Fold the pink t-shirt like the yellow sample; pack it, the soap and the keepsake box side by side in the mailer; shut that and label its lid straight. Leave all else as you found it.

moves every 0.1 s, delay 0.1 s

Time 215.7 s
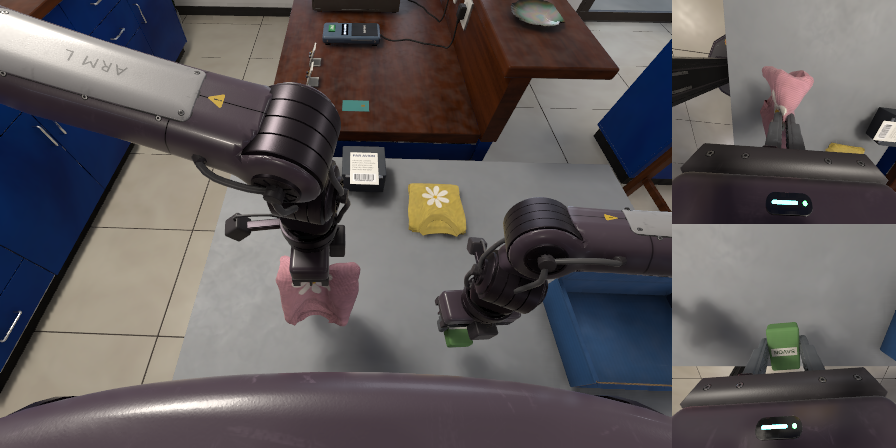C558 R557651287500600500600500504042e623552271 L494620300500600501500499600006e425524302 E500557

hold
hold
hold
hold
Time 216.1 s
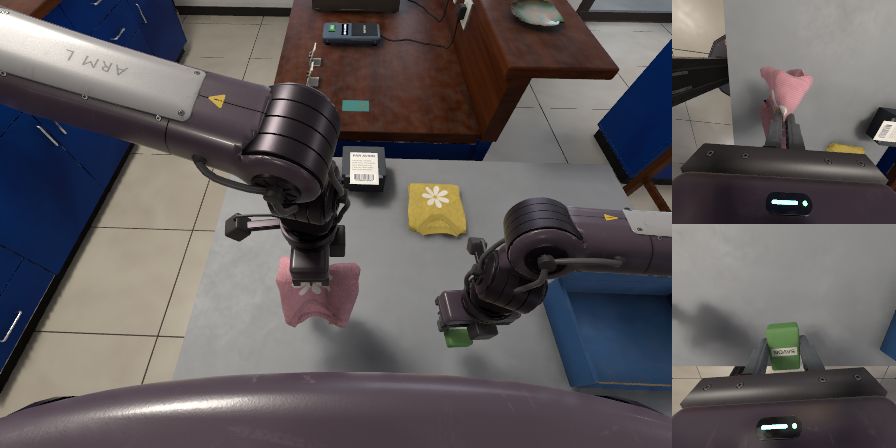C558 R557651287500600500600500504042e623552271 L494620300500600501500499600006e425524302 E500557

hold
hold
hold
hold
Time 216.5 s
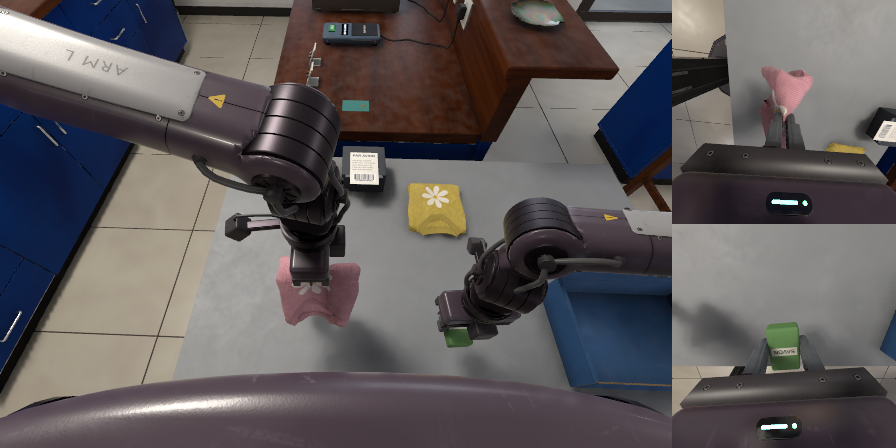C558 R557651287500600500600500504042e623552271 L494620300500600501500499600006e425524302 E500557

hold
hold
hold
hold
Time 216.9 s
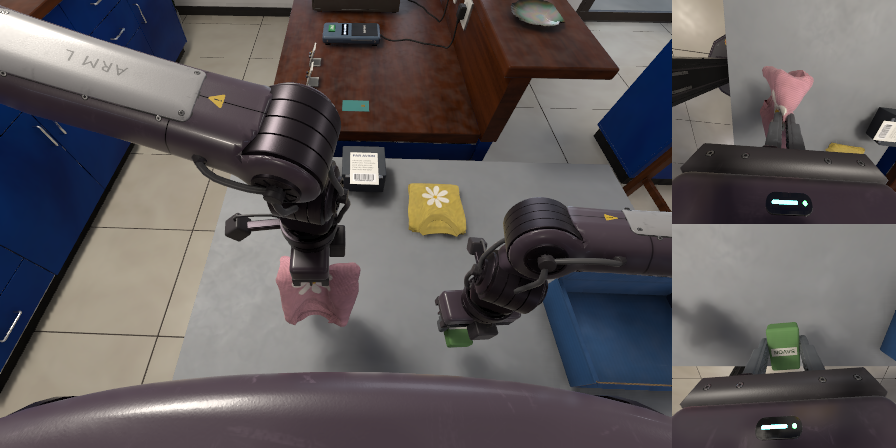C558 R557651287500600500600500504042e623552271 L494620300500600501500499600006e425524302 E500557

hold
hold
hold
hold
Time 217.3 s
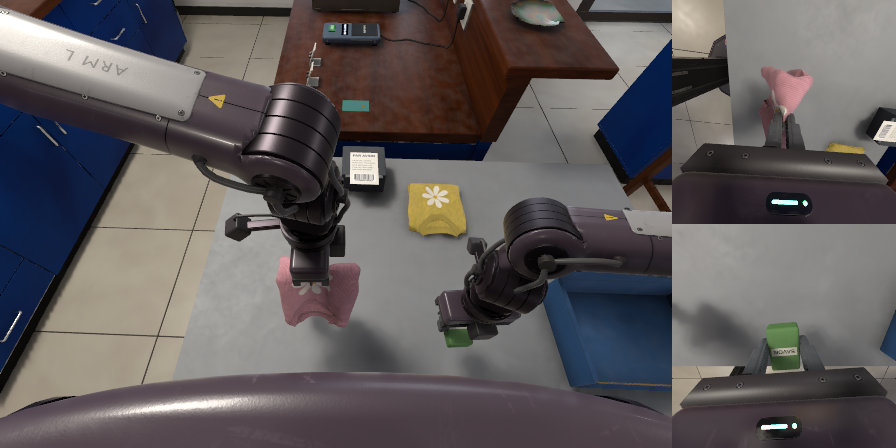C558 R557651287500600500600500504042e623552271 L494620300500600501500499600006e425524302 E500557

hold
hold
hold
B498496500
B493485500
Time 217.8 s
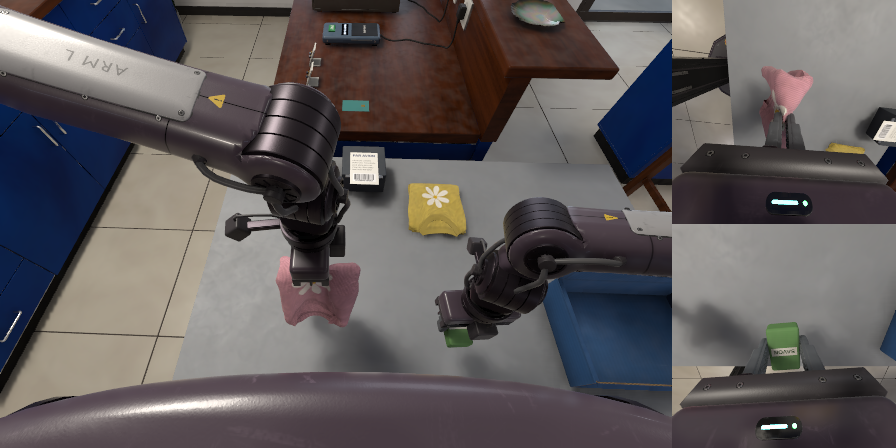C558 R557651287500600500600500504042e623552271 L494620300500600501500499600006e425524302 E500557

B485471500
B479460500
B477455499
B477455499
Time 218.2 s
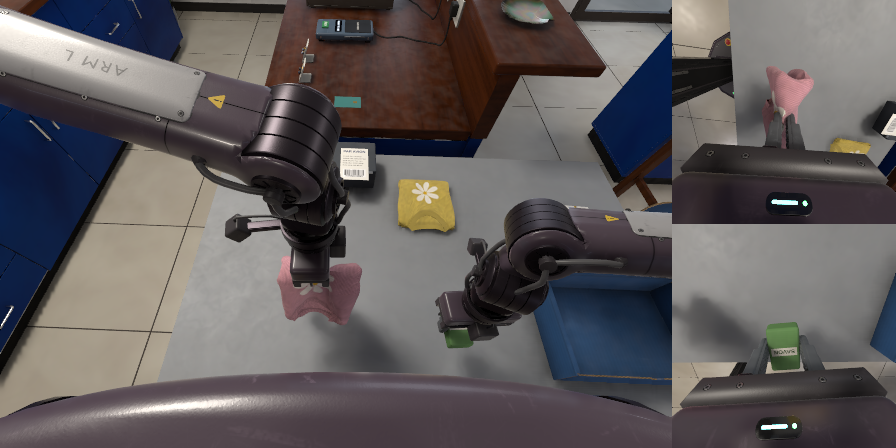C558 R558650286500600500600500504042e626552269 L495620299501600500500500600006e428524301 E500557

B480460500
B485471501
B493486500
B499496500
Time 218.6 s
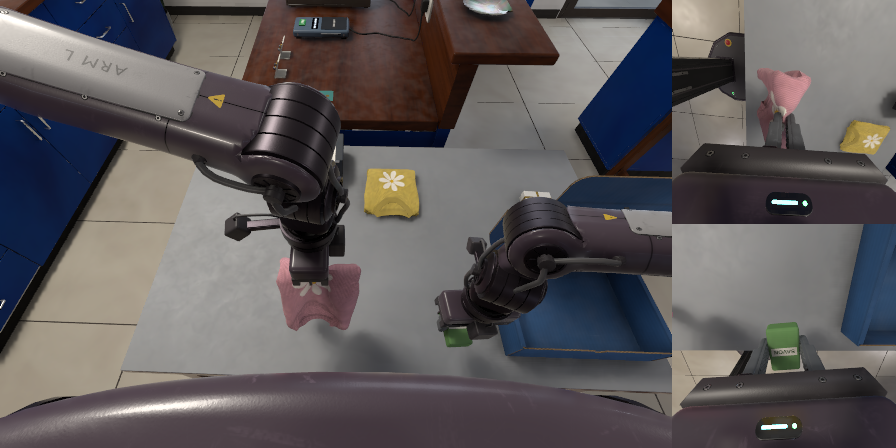C558 R556651288499600500600501504042e620552273 L493619301499600501500499600006e421524304 E500557

B501495500
B501488500
B500479499
B499471499
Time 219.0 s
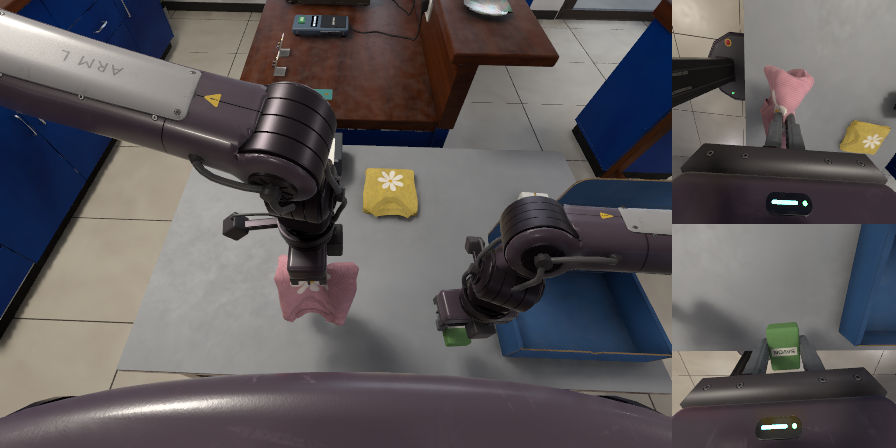C558 R558650287501600500600499504042e626552271 L494620300501600500500500600006e427524301 E500557

B499464499
R502500499 L502499498500500501500 B499459500
B499455500
B499451500
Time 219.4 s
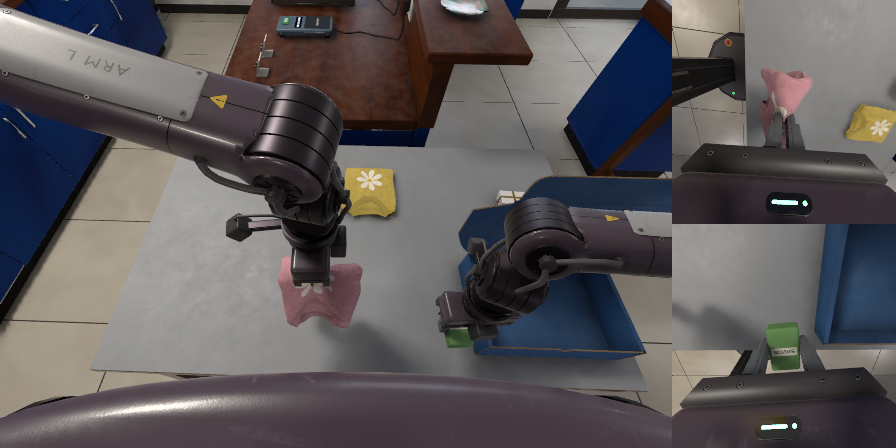C558 R557651287499600500600501504042e623552271 L494619300500600501501499600006e425524303 E500557

B499448499
B499445499
B499443499
L501499499 B500441499
